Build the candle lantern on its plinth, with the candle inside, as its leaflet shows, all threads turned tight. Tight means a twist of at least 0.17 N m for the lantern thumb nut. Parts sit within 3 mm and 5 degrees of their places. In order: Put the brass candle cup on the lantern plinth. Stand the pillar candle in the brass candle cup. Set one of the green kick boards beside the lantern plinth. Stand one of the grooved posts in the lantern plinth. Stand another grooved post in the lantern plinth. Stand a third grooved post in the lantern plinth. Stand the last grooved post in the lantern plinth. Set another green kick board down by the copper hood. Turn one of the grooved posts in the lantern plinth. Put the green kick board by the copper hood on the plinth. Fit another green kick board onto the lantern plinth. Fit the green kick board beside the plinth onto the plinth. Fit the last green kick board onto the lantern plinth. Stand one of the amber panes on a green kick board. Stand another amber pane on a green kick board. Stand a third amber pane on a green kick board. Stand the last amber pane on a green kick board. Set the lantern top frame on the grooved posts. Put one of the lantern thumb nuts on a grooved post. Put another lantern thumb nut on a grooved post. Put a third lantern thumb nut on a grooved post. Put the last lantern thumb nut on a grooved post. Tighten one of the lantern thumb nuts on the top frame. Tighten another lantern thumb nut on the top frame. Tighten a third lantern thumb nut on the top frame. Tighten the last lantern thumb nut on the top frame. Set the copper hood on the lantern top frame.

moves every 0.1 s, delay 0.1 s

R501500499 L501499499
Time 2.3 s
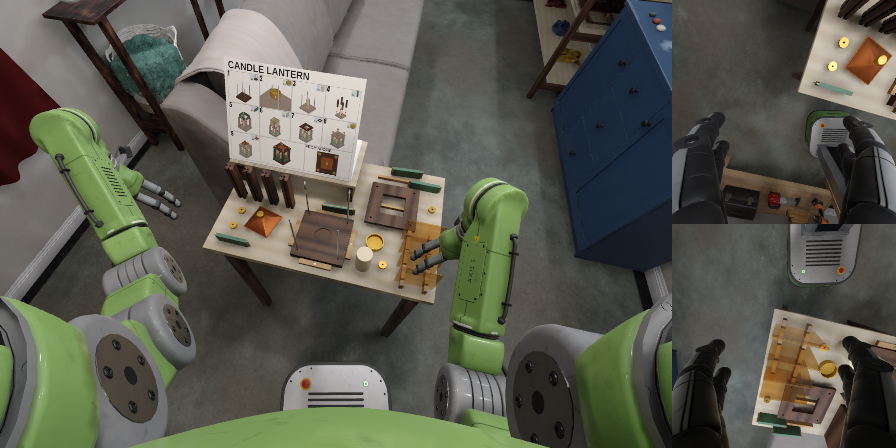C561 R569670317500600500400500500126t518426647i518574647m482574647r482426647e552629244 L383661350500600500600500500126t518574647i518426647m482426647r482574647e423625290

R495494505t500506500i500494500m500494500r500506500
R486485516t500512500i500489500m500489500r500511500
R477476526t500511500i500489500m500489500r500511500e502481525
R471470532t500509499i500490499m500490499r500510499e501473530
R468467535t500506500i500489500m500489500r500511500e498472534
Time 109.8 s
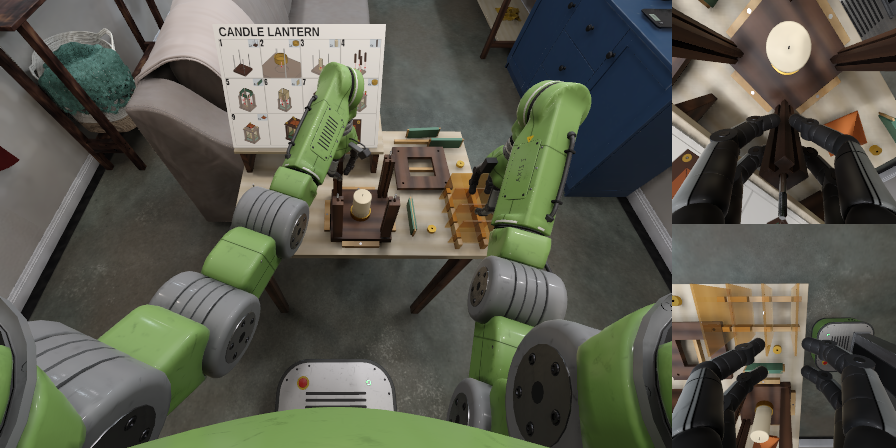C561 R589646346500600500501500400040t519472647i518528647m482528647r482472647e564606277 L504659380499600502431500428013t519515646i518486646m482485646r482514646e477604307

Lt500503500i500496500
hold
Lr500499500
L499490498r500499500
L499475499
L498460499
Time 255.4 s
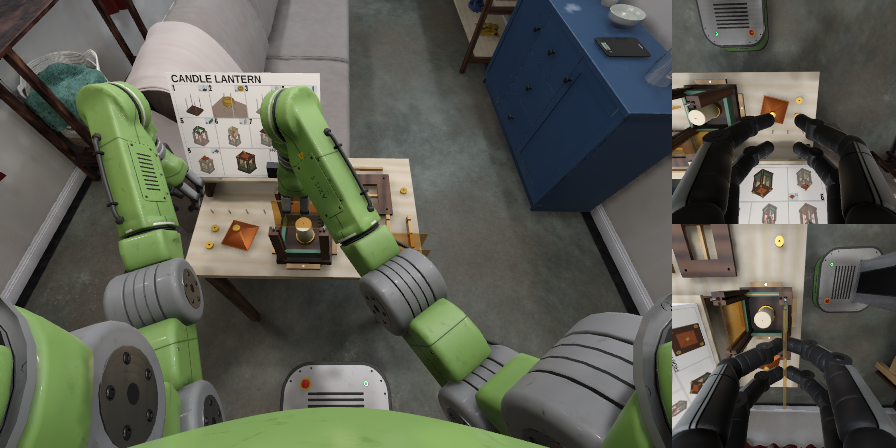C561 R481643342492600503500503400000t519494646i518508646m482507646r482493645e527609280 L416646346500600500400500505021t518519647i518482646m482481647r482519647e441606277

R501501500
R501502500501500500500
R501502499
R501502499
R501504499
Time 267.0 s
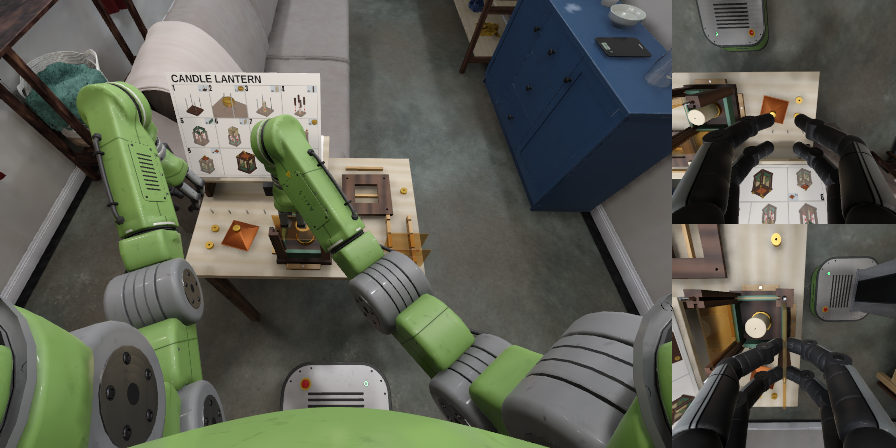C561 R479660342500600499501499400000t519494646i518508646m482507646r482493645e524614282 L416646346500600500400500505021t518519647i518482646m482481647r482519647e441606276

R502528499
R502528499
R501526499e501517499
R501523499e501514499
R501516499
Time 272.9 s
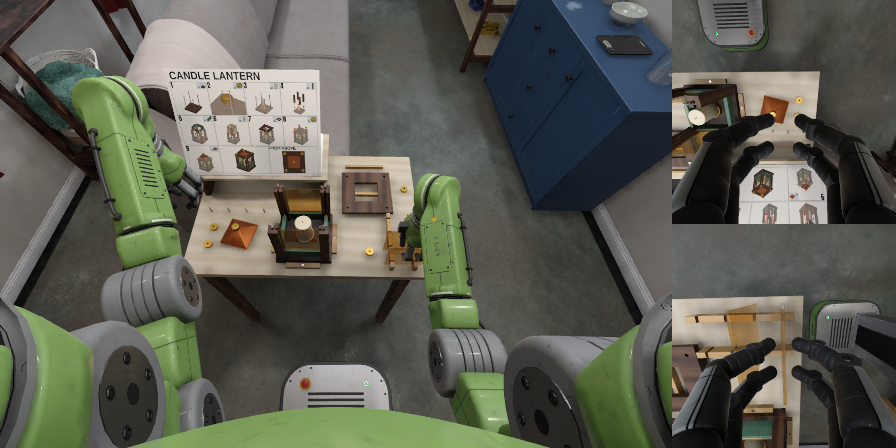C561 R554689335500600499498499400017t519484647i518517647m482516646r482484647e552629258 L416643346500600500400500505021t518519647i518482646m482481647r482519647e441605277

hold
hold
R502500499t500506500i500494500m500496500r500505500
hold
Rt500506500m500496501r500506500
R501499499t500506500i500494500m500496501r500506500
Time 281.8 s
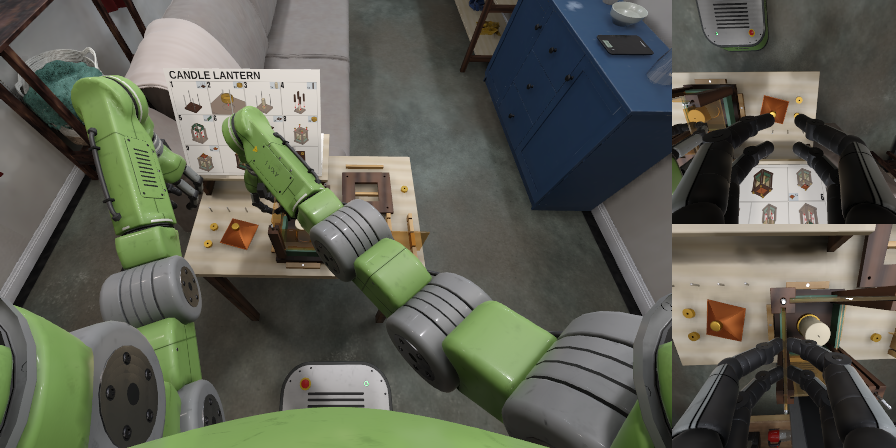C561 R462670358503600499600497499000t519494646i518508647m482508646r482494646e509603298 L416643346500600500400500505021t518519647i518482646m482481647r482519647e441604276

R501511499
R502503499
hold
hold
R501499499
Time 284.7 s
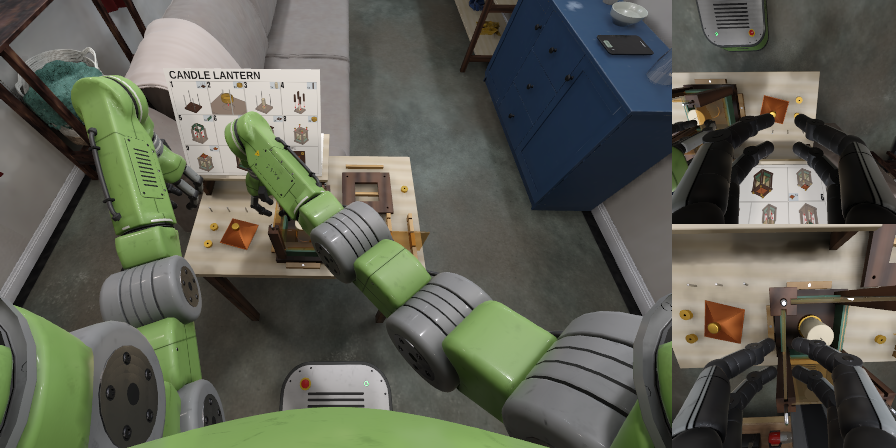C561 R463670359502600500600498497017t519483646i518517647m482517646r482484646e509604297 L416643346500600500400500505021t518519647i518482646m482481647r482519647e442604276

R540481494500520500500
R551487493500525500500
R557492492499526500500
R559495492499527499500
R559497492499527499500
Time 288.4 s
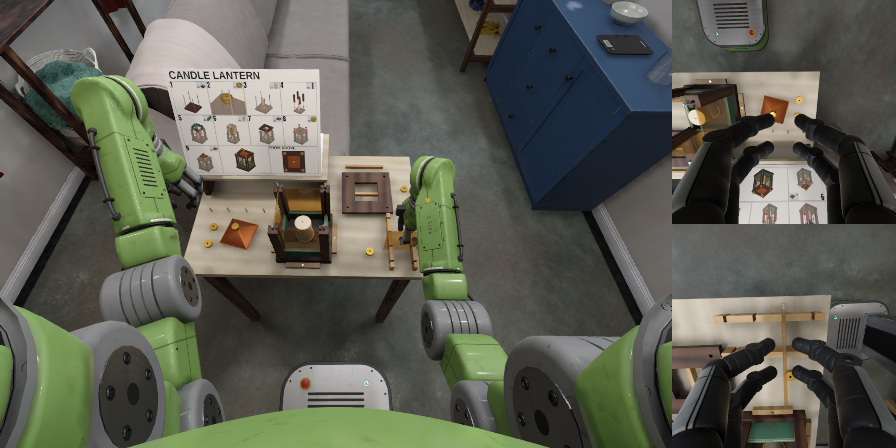C561 R554690348500600500498500400017t519483646i518517647m482517646r482484646e552634271 L416643346500600500400500505021t518519647i518482646m482481647r482519647e441604277

Rt500502500i500497500m500498500r500502500
R501499499t500504500i500495500m500495500r500504500
R501499498i500495500r500505500
Rt500504500i500495500m500495500r500505500
Rt500504500i500495500m500495500r500505500
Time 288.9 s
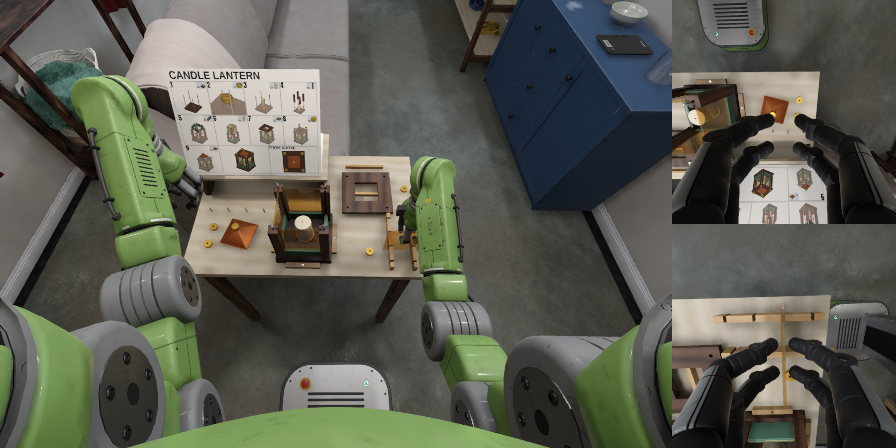C561 R554689348500600500498500400009t519487646i518512647m482513646r482487646e553634271 L416643346500600500400500505021t518519647i518482646m482481647r482519647e441604277

Rt500504500i500495500m500495500r500505500
Rt500504500i500495500m500495500r500505500
Rt500504500i500497500m500495500r500501500
Rt500502499i500495498m500496498r500505498
Rt500507497i500488494m500488494r500512494
Rt500512494i500481490m500482490r500519490
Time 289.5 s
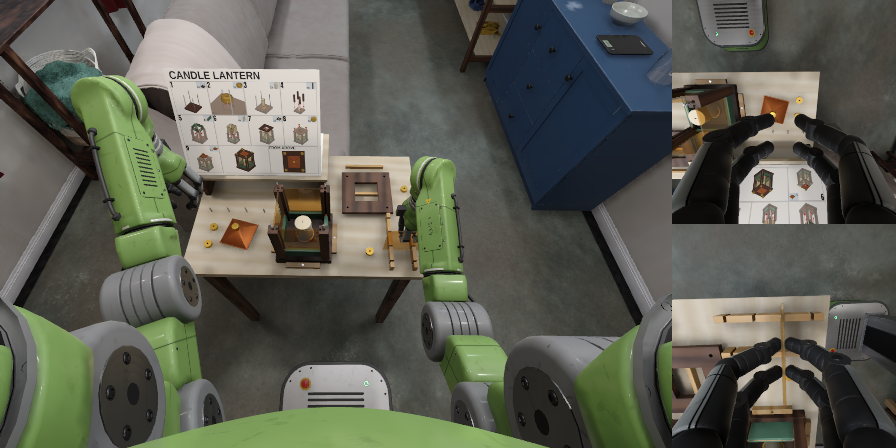C561 R554689348500600500498500400001t519491647i518508647m482508647r482491647e553634271 L416643346500600500400500505021t518519647i518482646m482481647r482519647e441604277

Rt500513494i500480490m500481490r500520490
Ri500481490
Rt500512494
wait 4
R500497499
R500488499
R500478499
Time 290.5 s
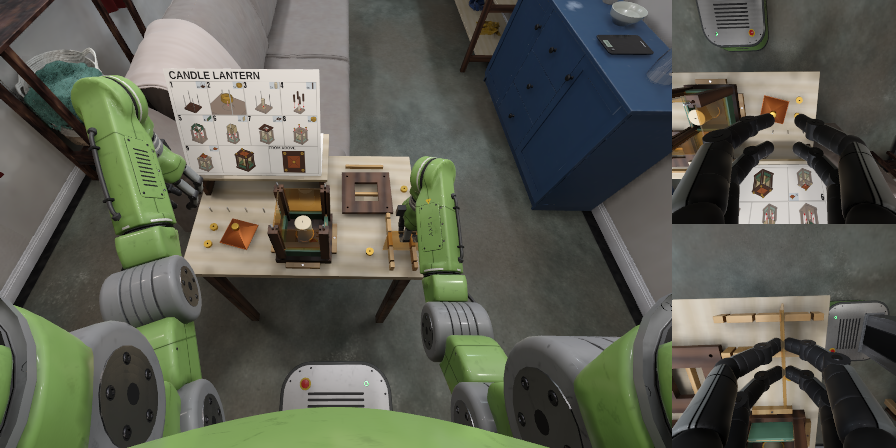C561 R554689348500600500498500400000t519492646i518507646m482507646r482492646e552634271 L416643346500600500400500505021t518519647i518482646m482481647r482519647e441604277

R500472499
R500473499
R500482499
hold
hold
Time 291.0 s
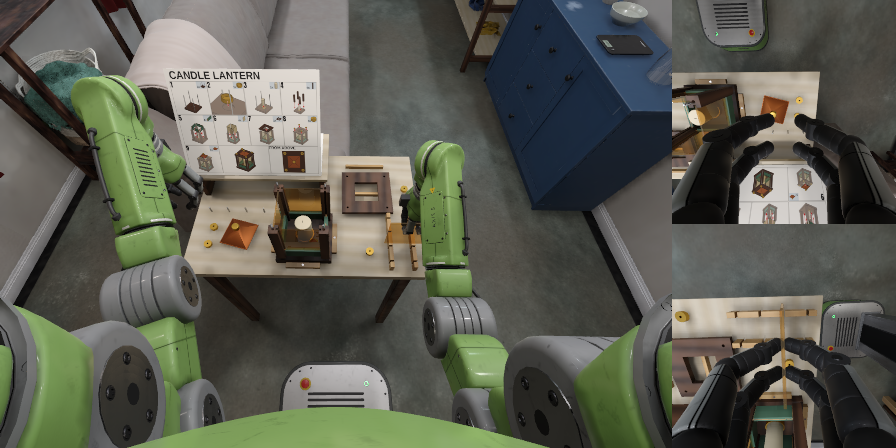C561 R554678348500600500498500400000t519492646i518507646m482507646r482492646e553631272 L416643346500600500400500505021t518519647i518482646m482481647r482519647e441604277

hold
R488489502500490501500
R474479505500480501500
R463470507500472502500
R458467507500468502500
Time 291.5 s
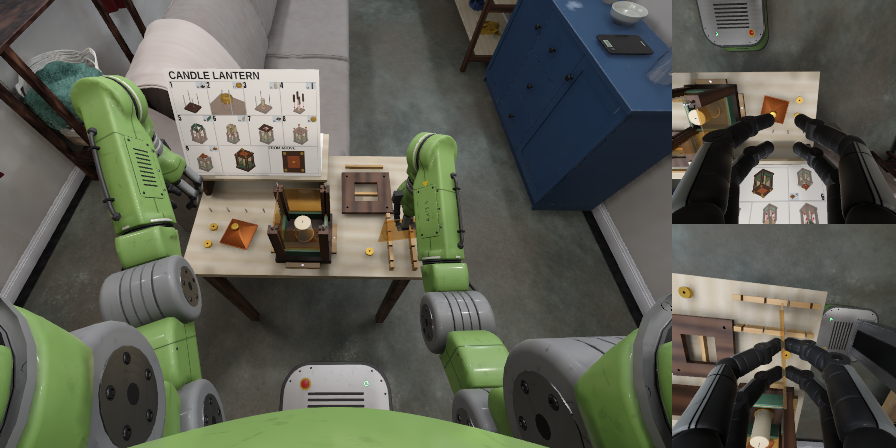C561 R547673349499600500516500401000t519492646i518507646m482507646r482492646e551628273 L416643346499600500400499505021t518519647i518482646m482481647r482519647e441604277

R455463509500465502500
R455463509499464502500
R456463509498465502500
R456464508498465502500
R456463508499465502500
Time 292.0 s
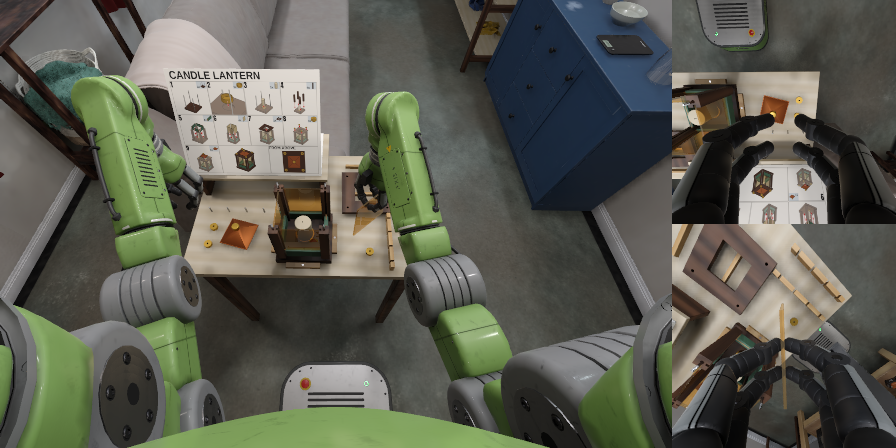C561 R524655354498600496571499429000t519492646i518507646m482507646r482493646e544615282 L416643346500600500400500505021t518519647i518482646m482481647r482519647e441604277

R455464508499465502500
R455464508498465502500
R457467508498467501500
R463475507499472501500e478465517 Le500501502
R472488505500479501500
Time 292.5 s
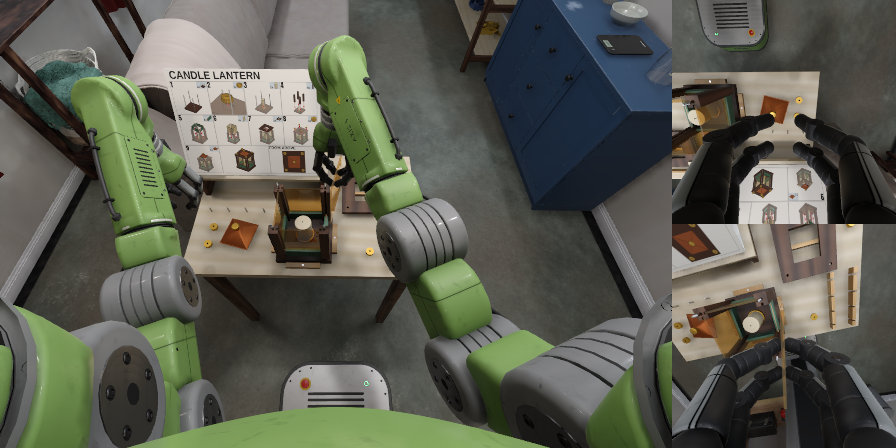C561 R501637359500600492599499484000t519492646i518507646m482507646r482493646e532595294 L416643346499600500400499505021t518519647i518482646m482481647r482519647e441604277

R485505502500488501500
R497519499
R503516498
hold
R502500499
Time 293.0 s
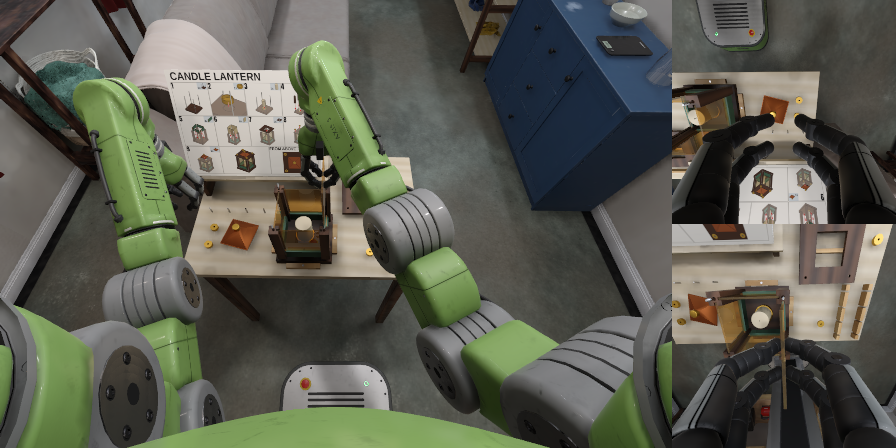C561 R495642360500600491600500499000t519492646i518507646m482507646r482493646e527593296 L416644346500600500400500505021t518519647i518482646m482481647r482519647e441605277

hold
hold
R500500499501500500500
R501501499
R502504499
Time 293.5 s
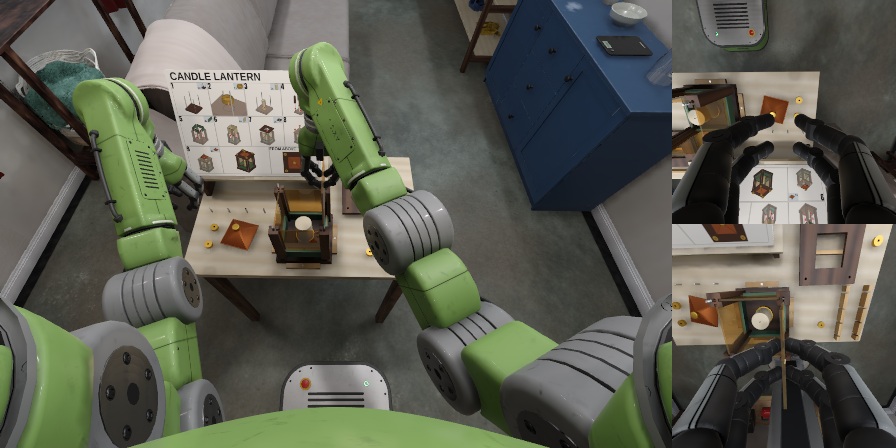C561 R495642360500600492600500498000t519492646i518507646m482507646r482493646e528594296 L416644346500600500400500505021t518519647i518482646m482481647r482519647e441605277

R502507499
R501507500
R501506501
R501505501
R501506499501500500500
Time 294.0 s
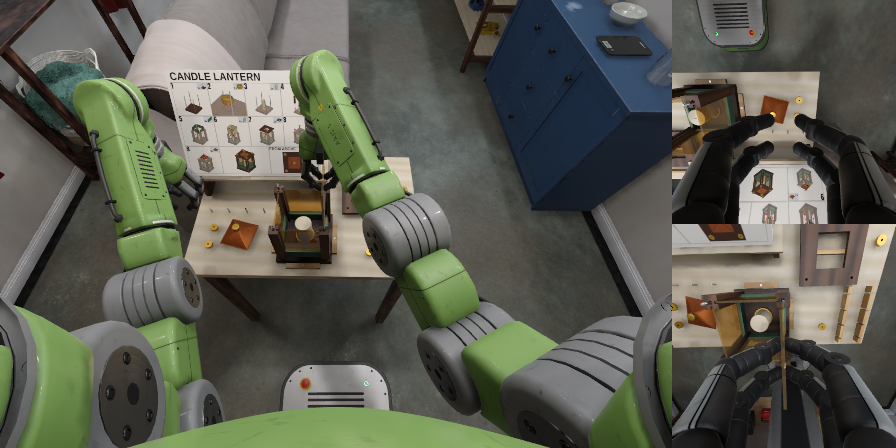C561 R495646361500600492600500498000t519492646i518507646m482507646r482493646e527596296 L416644346500600500400500505021t518519647i518482646m482481647r482519647e441605277

R501504496504500500500
R502503492506500500500
R502501491507500500500
R501500492506500500500
R501499495
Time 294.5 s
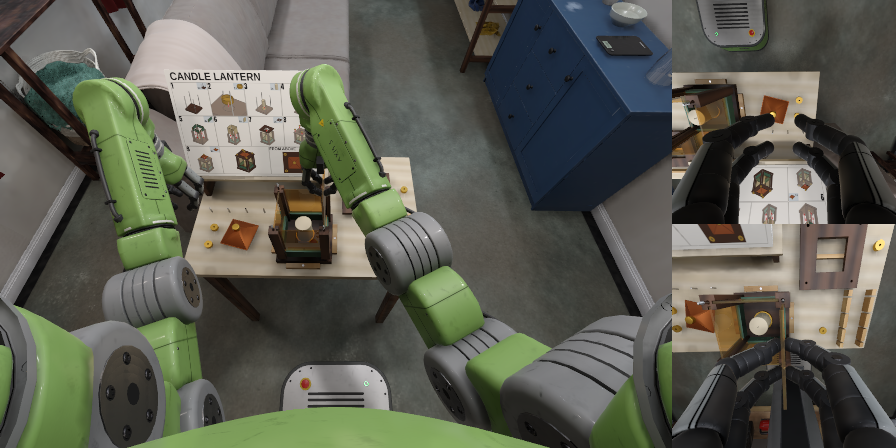C561 R495648359500600499600500498000t518492646i518507646m482507646r482492646e528601292 L416644346500600500400500505021t518519647i518482646m482481647r482519647e441605277

Rt500513493m500482491r500518491
hold
hold
R501509498
R501520498
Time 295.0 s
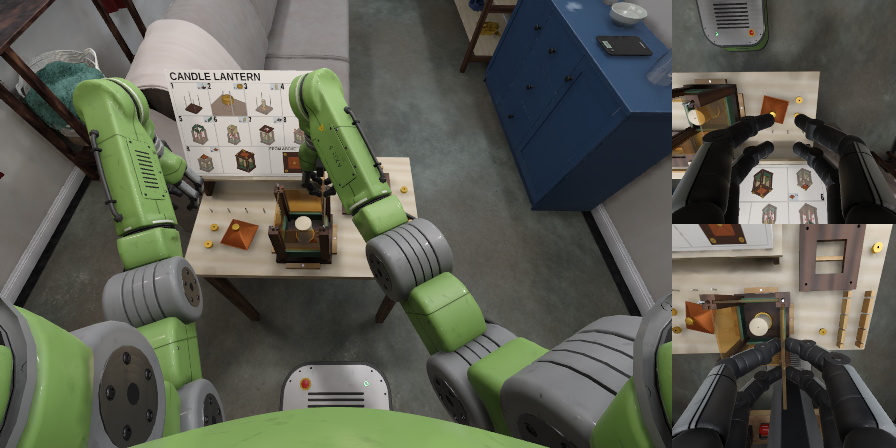C561 R495648358501600501600499498000t518492646i518507646m482507646r482492646e529602290 L416644346500600500400500505021t518519647i518482646m482481647r482519647e441605277

R501527498
R501528499
R501529498
R501528498
R501528498
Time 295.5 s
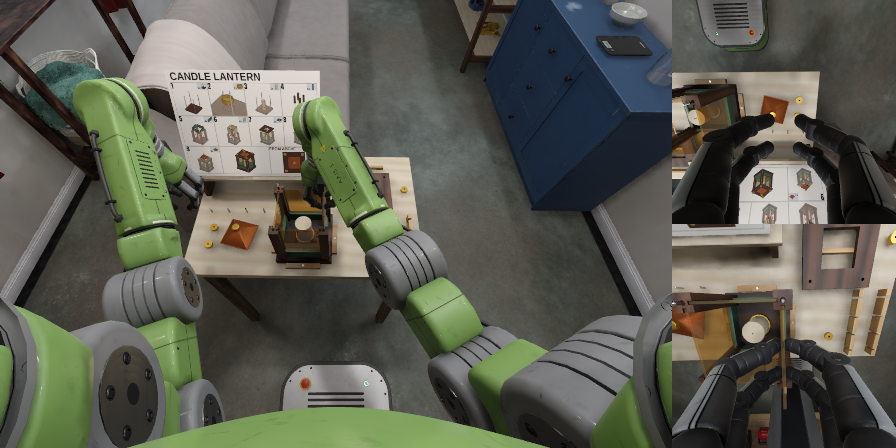C561 R495663358501600500600499498000t518492646i518507646m482507646r482492646e529610289 L416644346500600500400500505021t518519647i518482646m482481647r482519647e441605277

R501527499
R502525498
R502520499
R501512499
hold
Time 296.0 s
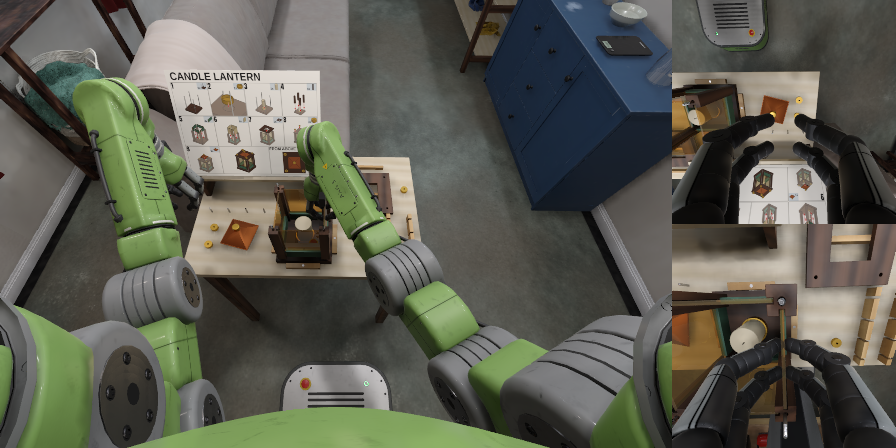C561 R495676358501600501600499498000t518492646i518507646m482507646r482492646e530616288 L416644346500600500400500505021t518519647i518482646m482481647r482519647e441605277

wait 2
Rt500509495i500486493m500486493r500514493
R502501498t500503498i500495498m500495498r500505498
Rt500499500i500501500m500501500r500499500
Rt500499500i500501500m500501500r500499500
Rt500499500i500502500m500502500r500498500
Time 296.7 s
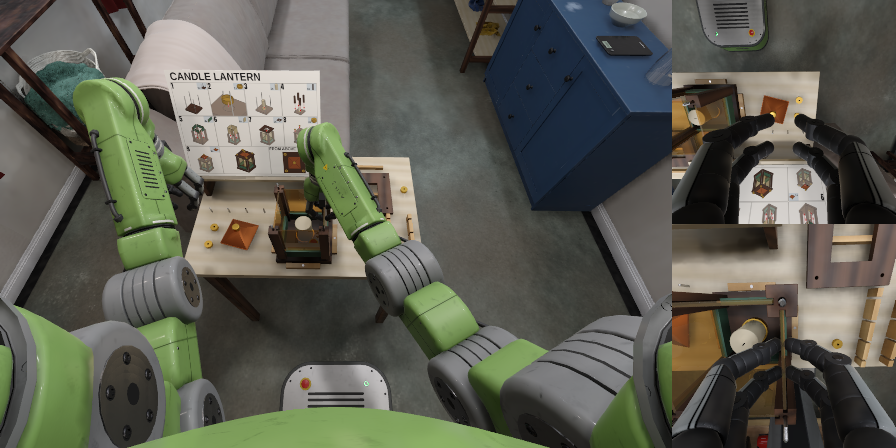C561 R495676358500600501600500498001t518491646i518508647m482508646r482491646e530616288 L416644346500600500400500505021t518519647i518482646m482481647r482519647e441605277

Rt500498500i500502500m500502500r500498500
Rt500494500i500507500m500507500r500494500
Rt500488500i500512500m500512500r500489500
Rt500484501i500516500m500516500r500484500
Rt500482501i500518500m500518500r500482500
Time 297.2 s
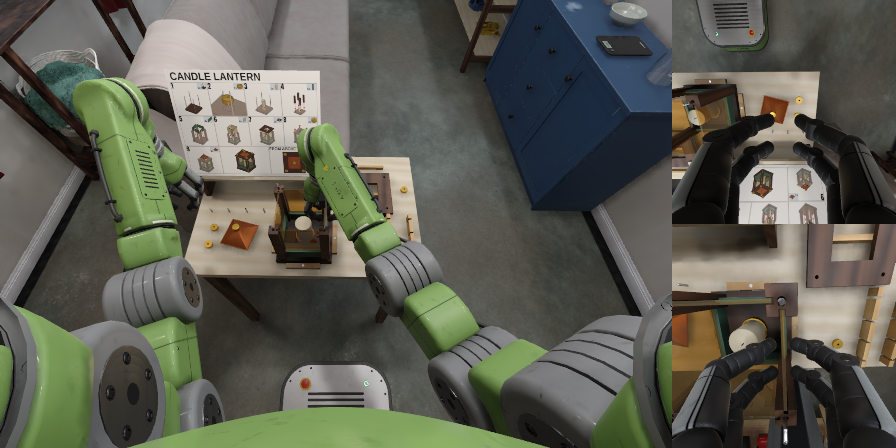C561 R495677358501600501600499498019t518482646i518517647m482517646r482483646e530616288 L416644346500600500400500505021t518519647i518482646m482481647r482519647e441605277

Rt500485500i500517500m500517500r500483500
hold
hold
hold
hold
hold
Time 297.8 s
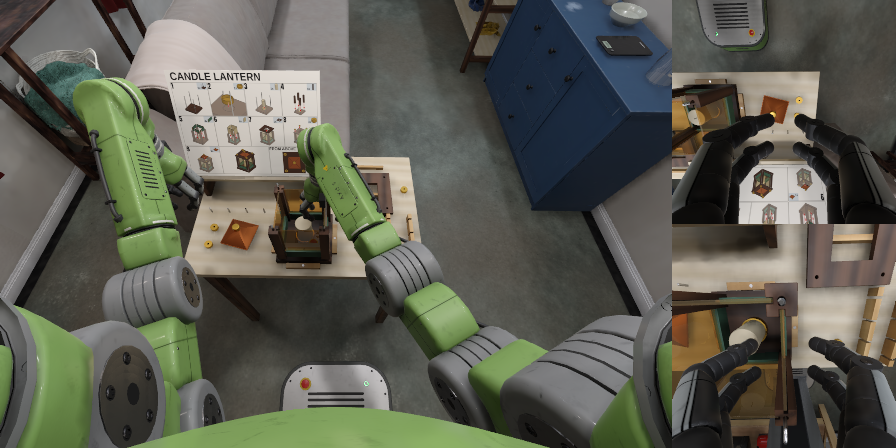C561 R495677358501600501600499498056t518464646i518536647m482536646r482464646e530616288 L416644346500600500400500505021t518519647i518482646m482481647r482519647e441605277

R501497499
R501485499500501500500
R503473499500503500500
R513471498500512500500
R527479496500522500500
R542493495500532500500
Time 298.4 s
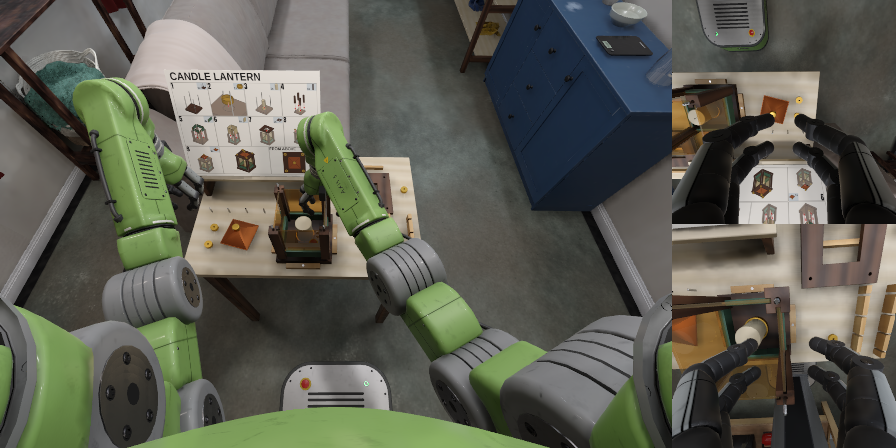C561 R497668358501600501600500491056t518464646i518536647m482536646r482464646e531614287 L416644346500600500400500505021t518519647i518482646m482481647r482519647e441605277

R552505494500538500500
R555515494499540500500
R553522494500540500500
R549530495500541499500
R544536495500540499500
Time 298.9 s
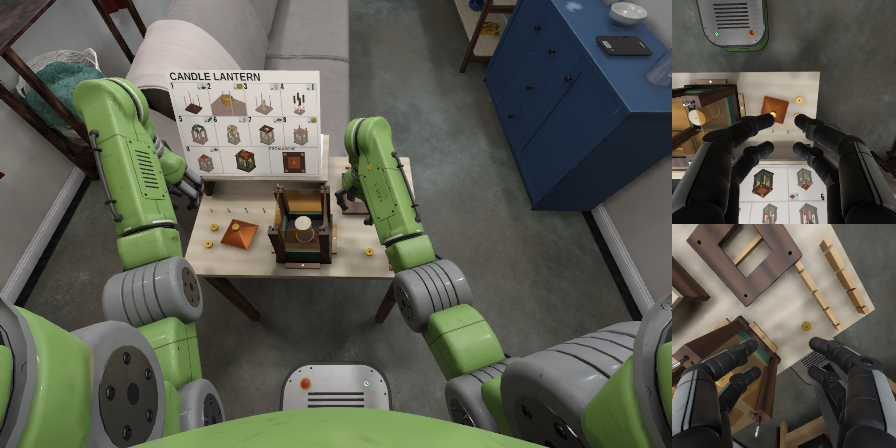C561 R521671355500600501574501432056t518464646i518536647m482536646r482464646e541621281 L416644346500600500400500505021t518519647i518482646m482481647r482519647e441605277

R534543495500540499500
R525547496500539499500
R514544498501534499500
R505536499501527500500
R500521499501516500500
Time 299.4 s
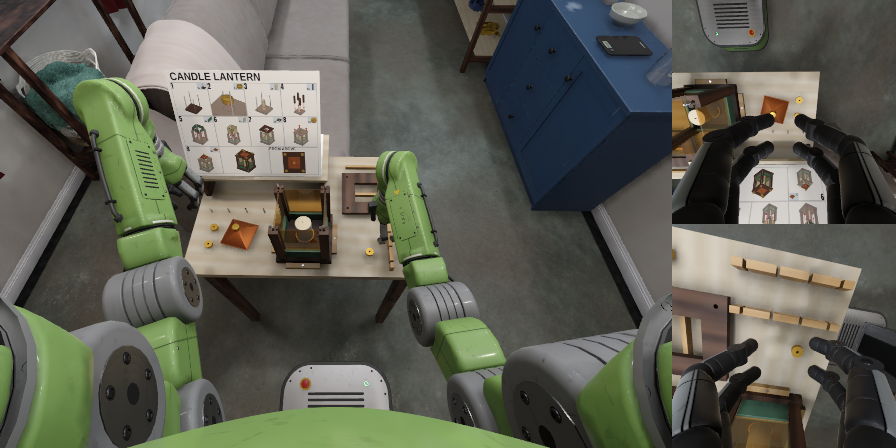C561 R537693354502600500514499401056t518464646i518536647m482536646r482464646e547631277 L416644346500600500400500505021t518519647i518482646m482481647r482519647e441605277

hold
hold
hold
hold
B506502500
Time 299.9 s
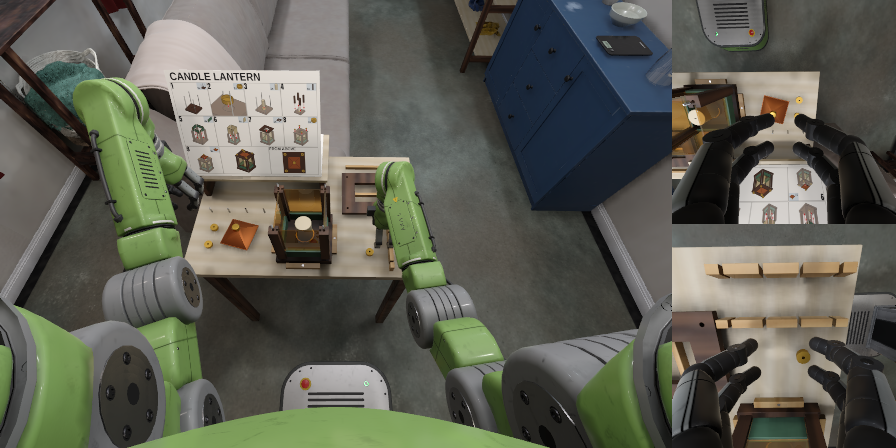C561 R537699354502600500499500400056t518464646i518536647m482536646r482464646e547633277 L416644346500600500400500505021t518519647i518482646m482481647r482519647e441605277

B517505500
B530508500
B539510500
B545511500
B546512499
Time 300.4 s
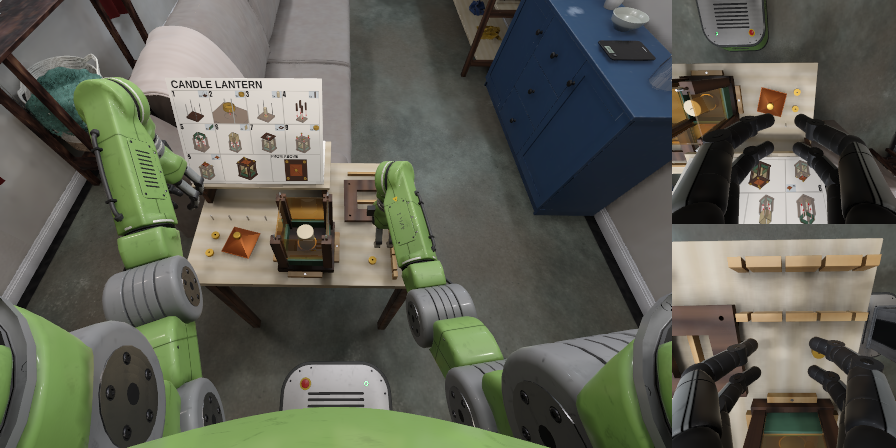C560 R537698355501600501500501400056t518464646i518536647m482536646r482464646e547633280 L415643347499600501400499505021t518519647i518482646m482481647r482519647e440606280

B543511499
B536509500
B525506500
B513504500
hold
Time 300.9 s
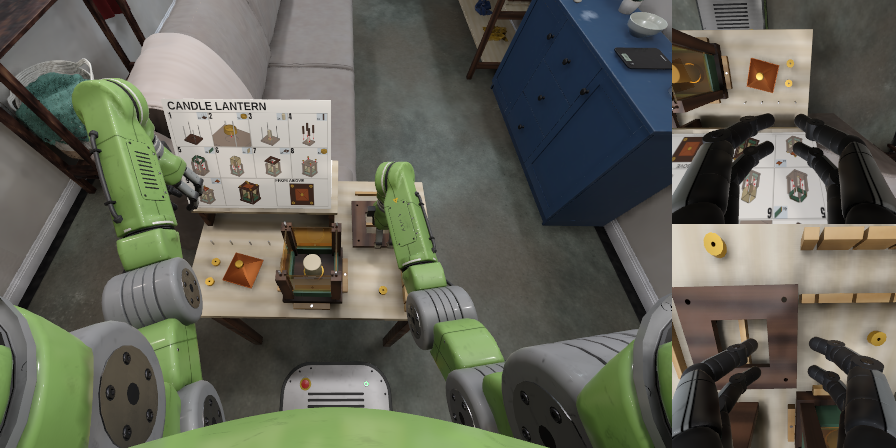C561 R538699352502600500500500400056t518464646i518536647m482536646r482464646e548633274 L416644345500600499400500505021t518519647i518482646m482481647r482519647e442605274

R502498496
hold
hold
hold
hold
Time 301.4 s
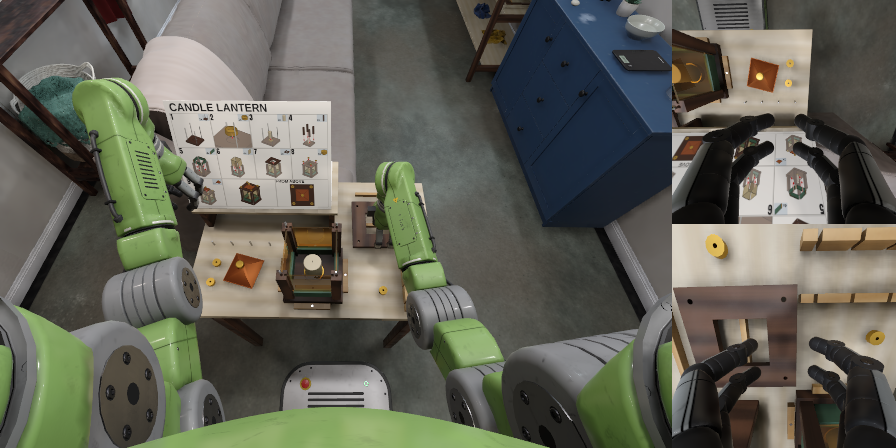C560 R537698354502600500500500400056t518464646i518536647m482536646r482464646e547633278 L416643346500600500400500505021t518519647i518482646m482481647r482519647e441605278

hold
hold
hold
hold
R500501499
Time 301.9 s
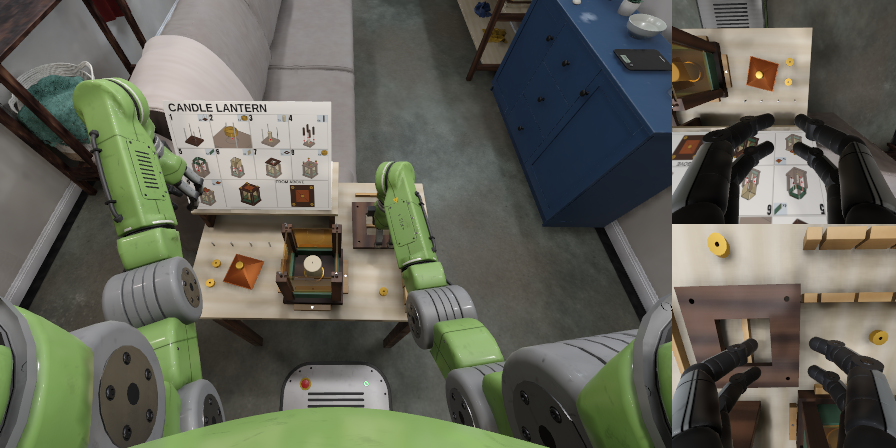C561 R537698353502600500500500400056t518464646i518536647m482536646r482464646e547633276 L416644346500600500400500505021t518519647i518482646m482481647r482519647e441605277

R500502499
hold
hold
hold
hold
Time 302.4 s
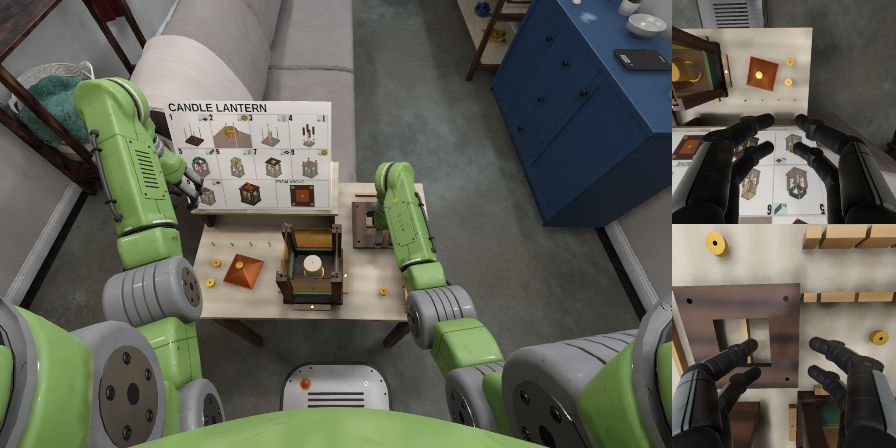C561 R537699353502600500500500400056t518464646i518536647m482536646r482464646e547633276 L416644346500600500400500505021t518519647i518482646m482481647r482519647e441605277

hold
hold
hold
R501513500500500501500
R502526499500500502500
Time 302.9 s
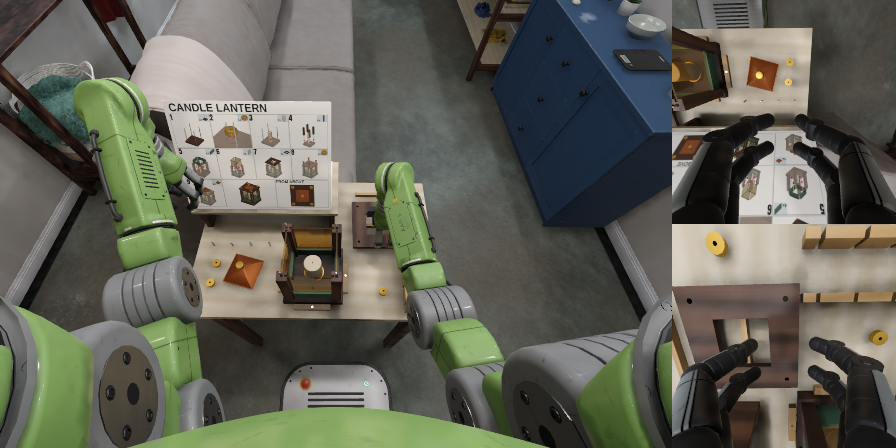C561 R537699354502600500500500400056t518464646i518536647m482536646r482464646e547633277 L416644346500600500400500505021t518519647i518482646m482481647r482519647e441605277

R502531498
R501527499
R501516499
R500505499
hold
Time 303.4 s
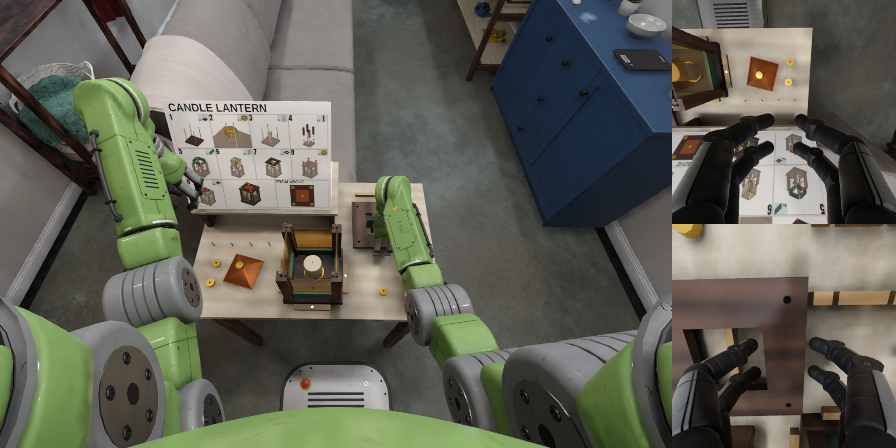C561 R538712354500600500500500400056t518464646i518536647m482536646r482464646e547635278 L416644346500600500400500505021t518519647i518482646m482481647r482519647e441605277

hold
Rt500502500i500497500m500497500r500503500
Rt500508500i500492500m500492500r500508500
Rt500512500i500488500m500488500r500512500
R501500498t500512500i500488500m500488500r500512500
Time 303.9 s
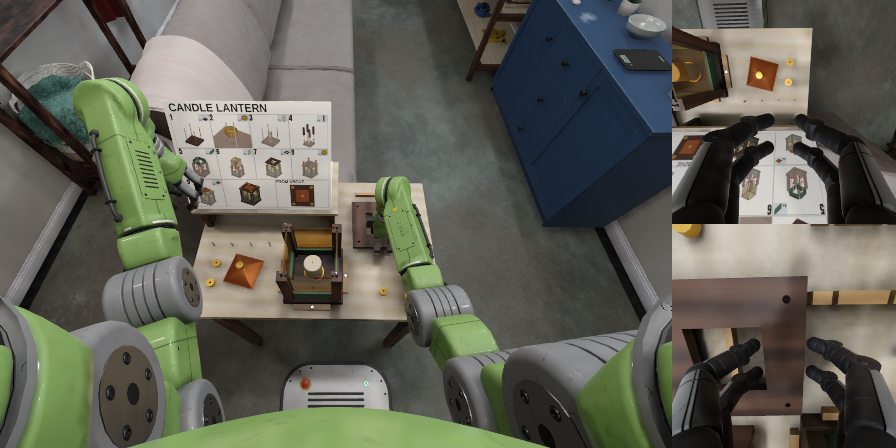C561 R537712353500600500500500400047t518468646i518532647m482532646r482468646e547636278 L416644346500600500400500505021t518519647i518482646m482481647r482519647e441605277

Rt500501499i500496499m500497499r500503499
Rt500510497i500483495m500484495r500515495
R500499499t500519493i500470488m500471489r500528489
Rt500525491i500465485m500466486r500535486
Rt500524491r500534486
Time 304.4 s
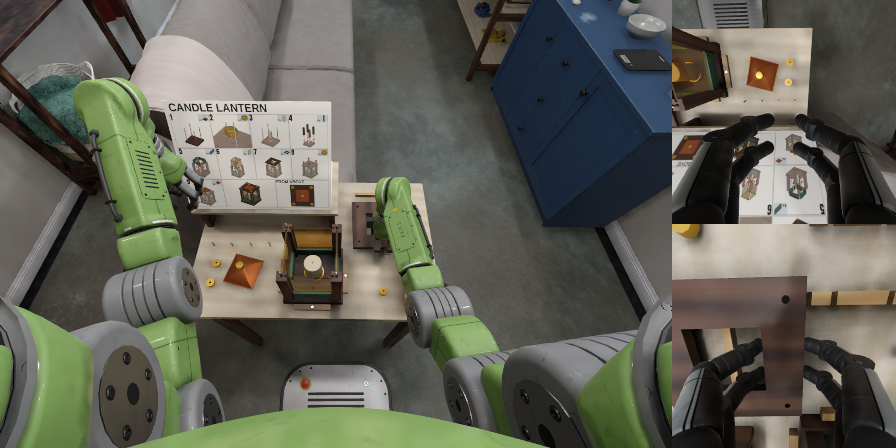C561 R537712353500600500500500400039t518472646i518527646m482527646r482472646e547636277 L416644346500600500400500505021t518519647i518482646m482481647r482519647e441605277

Ri500467486
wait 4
R501497499
R501489499
R500480499
R500483499
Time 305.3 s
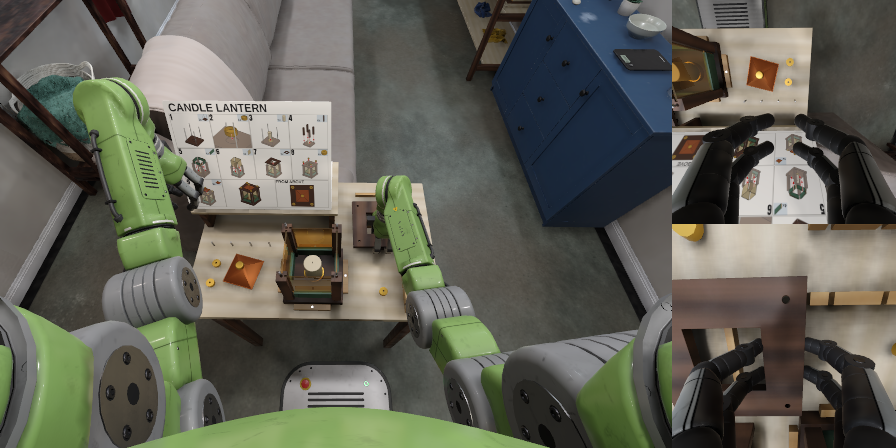C561 R538709353500600500500500400038t518473646i518527646m482527646r482472646e548636277 L416644346500600500400500505021t518519647i518482646m482481647r482519647e441605277

R500492499
hold
hold
R501482499
R501463499
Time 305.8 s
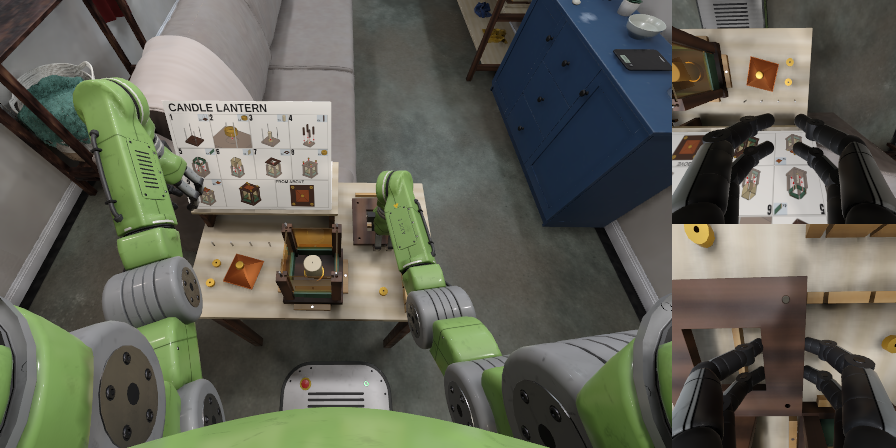C561 R537706353500600500500500400038t518473646i518527646m482527646r482472646e548635277 L416644346500600500400500505021t518519647i518482646m482481647r482519647e441605277

R500447499
R500442498
R500437499
R500437499499499500500
R500437500499495500500
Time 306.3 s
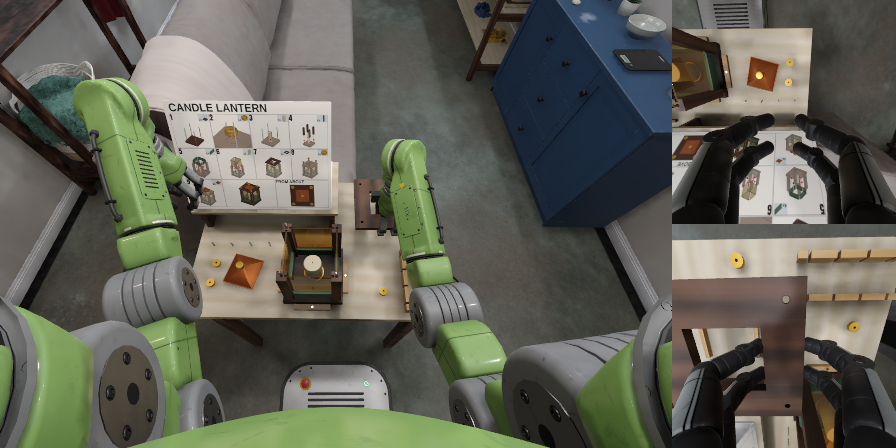C561 R538678353500600501500501400038t518473646i518527646m482527646r482473646e548629277 L416644346500600500400500505021t518519647i518482646m482481647r482519647e441605277

R498440498499490500500
R489447492500478500500
R477460484500467500500
R463480476500459500500
R453496470499455500500
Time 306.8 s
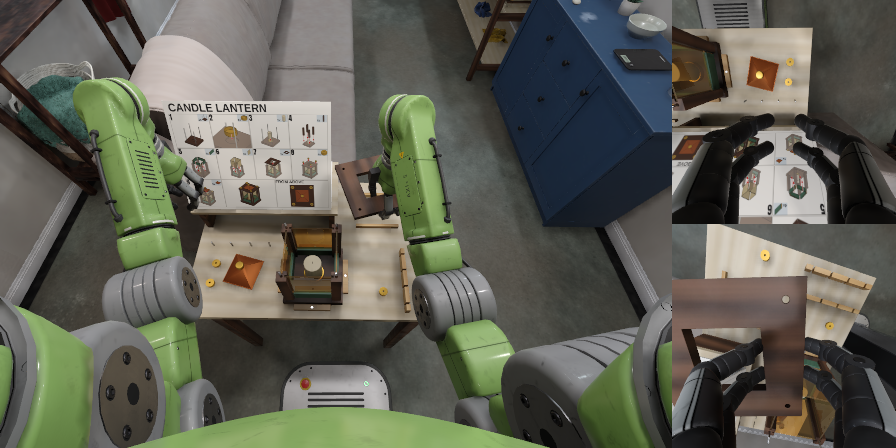C561 R531653349500600501535501406038t519473646i518527646m482527646r482472646e546615277 L416644346500600500400500505021t518519647i518482646m482481647r482519647e441605277

R449510468499454500500e488497481
R450515469500454501500e489501482
R451518469500454501500e490505484
R452517469500455501500e490506487
R458512473500461501500e490502491 Le500501501
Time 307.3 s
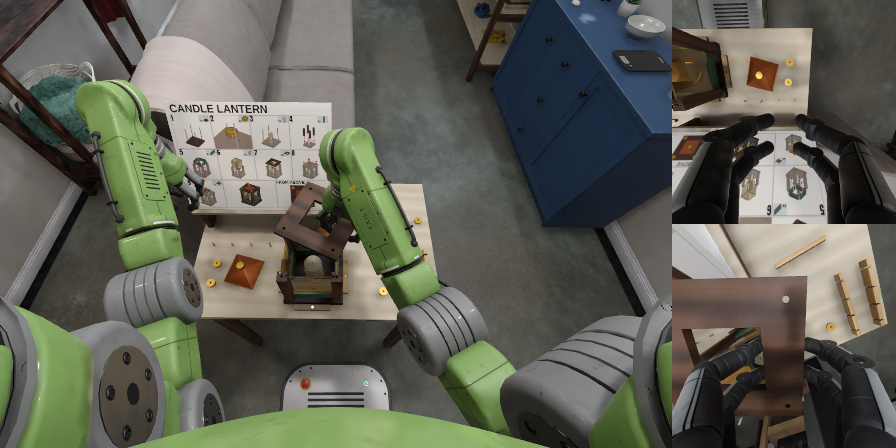C561 R505660334500600500593500462038t519473646i518527646m482527646r482472646e540614268 L416645346500600500400500505021t518519647i518482646m482481647r482519647e441606277

R466507477500469501500
R480503486500482502500
R493500494500493502500
hold
hold
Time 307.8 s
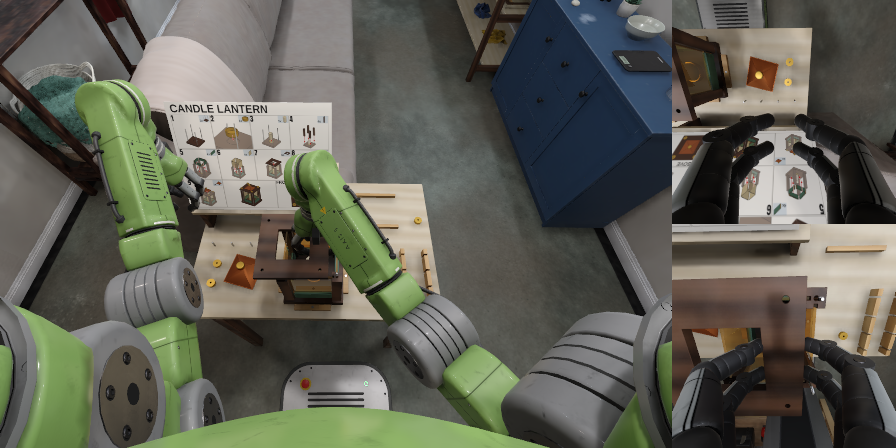C561 R493663327500600500600500500038t519473646i518527646m482527646r482472646e537615265 L416645346500600500400500505021t518519647i518482646m482481647r482519647e441606277

hold
hold
R511499498
R521500498
R525500498
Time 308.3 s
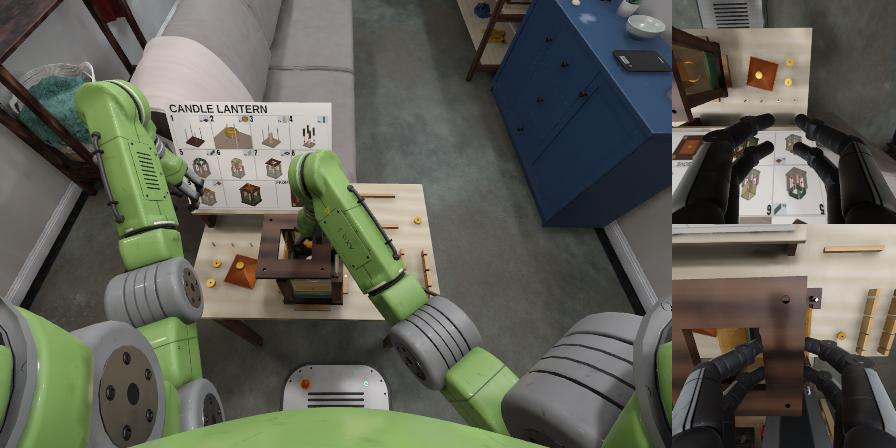C561 R496663327499600500600501499038t519473646i518527646m482527646r482472646e538615264 L416645346500600500400500505021t518519647i518482646m482481647r482519647e441606277

R522500498e508506495
R514500498
R506501499
R500500500
R500502499
